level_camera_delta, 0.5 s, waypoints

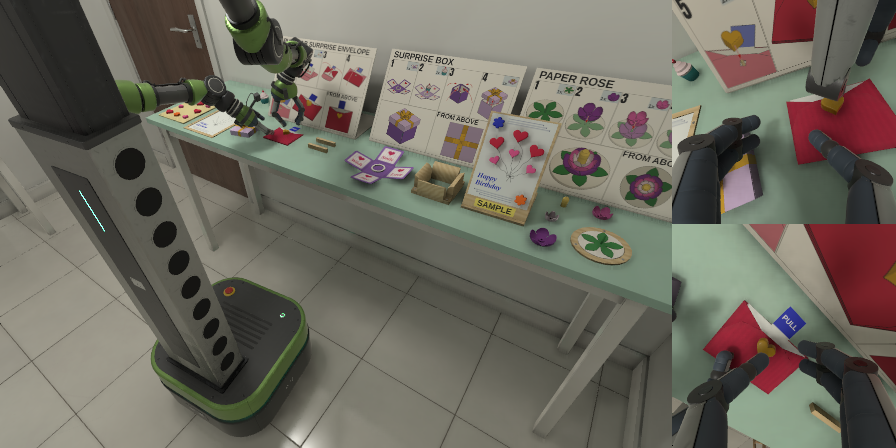R -204 597 1272, 5 100 1, 97 -5 24, 31, tips 0 -25 146, 12 23 146, -12 24 147. L -301 609 1274, 36 68 64, 63 33 -71, 53, tips 0 36 146, 12 -34 147, -12 -34 146. Base. Camera 1446, -4 65 76, 100 7 0

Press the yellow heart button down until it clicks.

R529463459520534512528t500486500i500515500m500514500 L466451527469492488507t500504500i500496500m500496500 B500500500
